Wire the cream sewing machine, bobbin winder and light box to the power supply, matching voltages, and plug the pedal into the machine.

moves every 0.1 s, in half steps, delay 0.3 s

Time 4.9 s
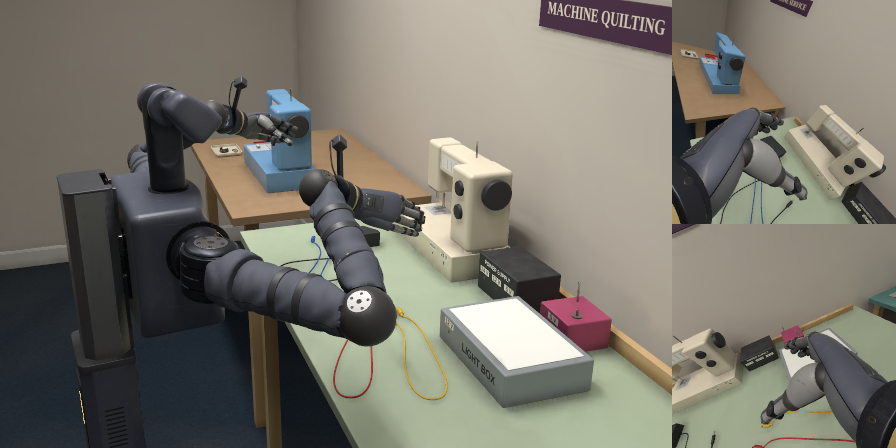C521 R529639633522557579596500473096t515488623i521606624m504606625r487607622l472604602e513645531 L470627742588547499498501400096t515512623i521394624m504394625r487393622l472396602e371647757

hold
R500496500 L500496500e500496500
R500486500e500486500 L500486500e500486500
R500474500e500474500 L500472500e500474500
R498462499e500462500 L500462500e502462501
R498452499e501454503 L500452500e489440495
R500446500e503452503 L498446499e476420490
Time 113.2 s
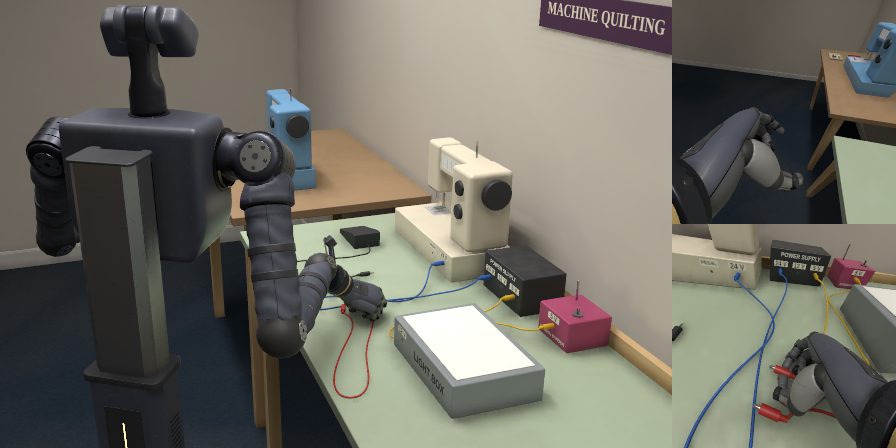C521 R517722682501588547600500499001t518534606i518558608m506544574r490540566l479539559e475680580 L398673755543579544572500431048t515496624i515411625m506457574r490460566l479461560e331674688

Rm500500497
Rm500500497r499500497l500500498
hold
Ri504482489m500500497r500501497l500500498
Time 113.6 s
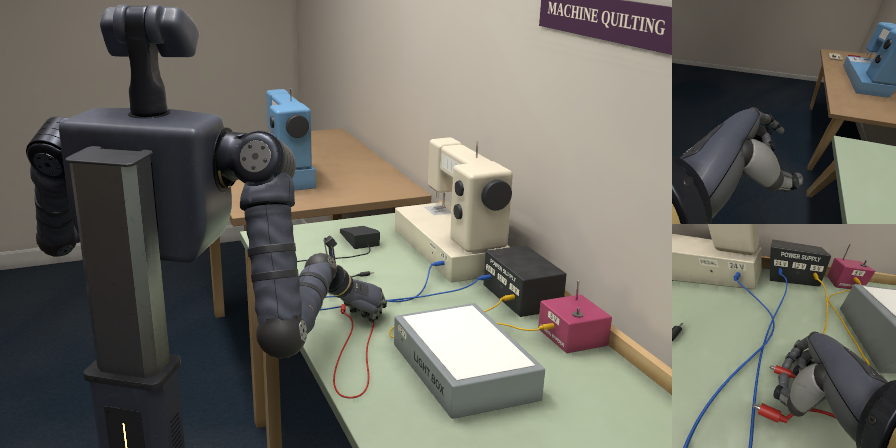C521 R517722682501588547600500498000t518536605i519557607m506544569r491540561l479540555e475680580 L398673755543579544572500431048t515496624i515411625m506457574r490460566l479461560e331674688

hold
Rm500500497r500501498l500501498
hold
hold
R498486499t502518489m500501499r500501499l500501499
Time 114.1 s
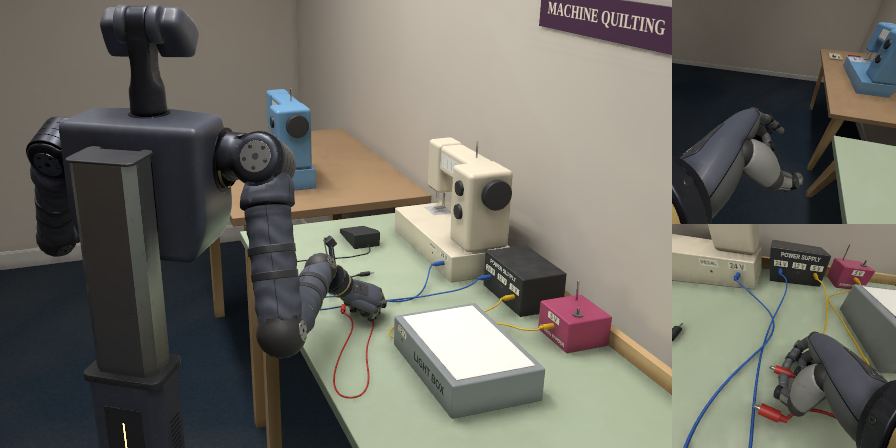C521 R517722682501588547600500498000t518536606i519557608m506544565r490541558l479540552e475680580 L398673755543579544572500431048t515496624i515411625m506457574r490460566l479461560e331674688

R500470500
R509456504501502498500t502517490i504483489m500501499
R518448510502502496500t501512493i502487492m500501499r499501499e521502511
R543438521503504497500t501508496i502491495e542506524
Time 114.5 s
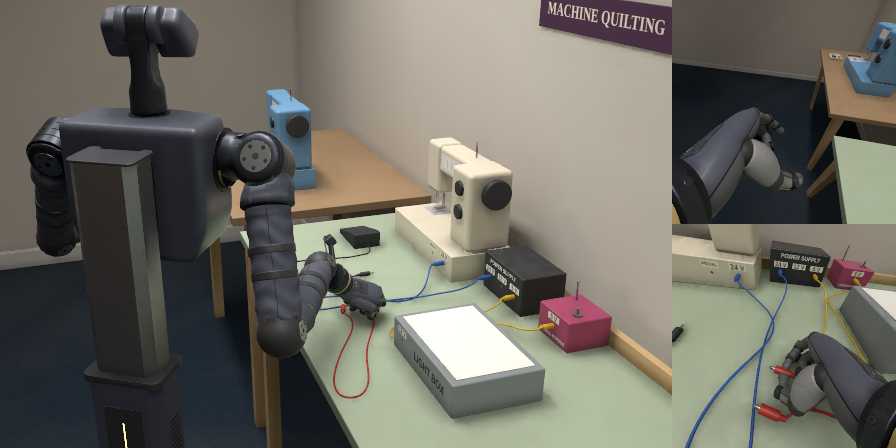C521 R517720682501588547600500498000t518536606i518556608m506544563r490542557l478541551e475680580 L399673755543579544572500431048t515496624i515411625m506457574r490460566l479461560e331674688

R570432530505504498500e557508540
R589432536504504500500e568504549
R595434536506502502500e576498552
R589432531506502502500e573492548
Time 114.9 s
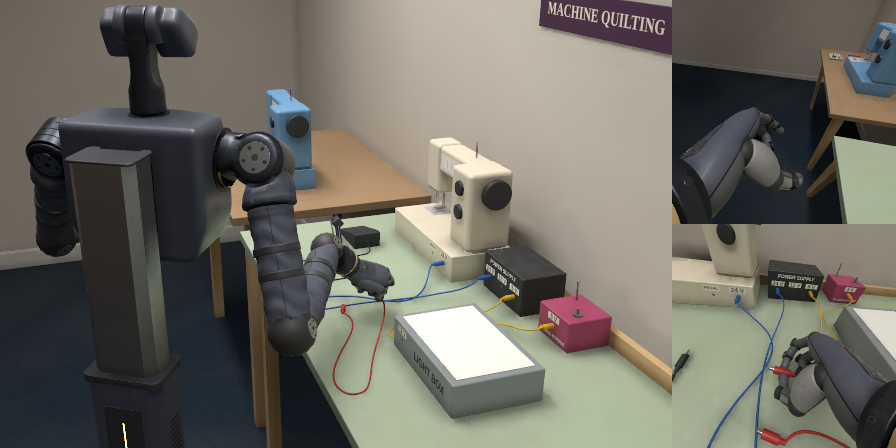C521 R524708685504587549600498496001t517535606i521556608m506546562r490543556l478542551e480681583 L398673755543579544572500431048t515496624i515411625m506457574r490460566l479461560e331674688

R575432523504502502500e564488543
R550444515504502502500e547488533
R529460508
R514478504
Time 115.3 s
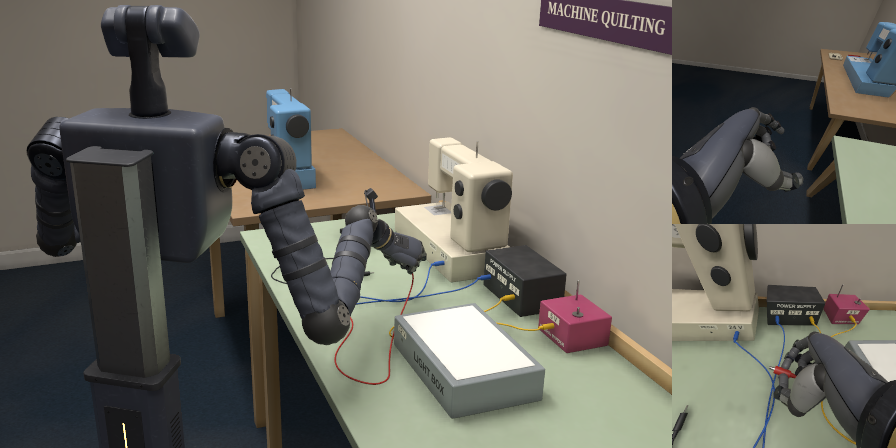C521 R544693692504585552600499494001t518535606i519556608m506546562r489543556l478542551e495680593 L399673755543579544572500431048t515496624i515411625m506457574r490460566l479461560e331674688

hold
hold
hold
hold
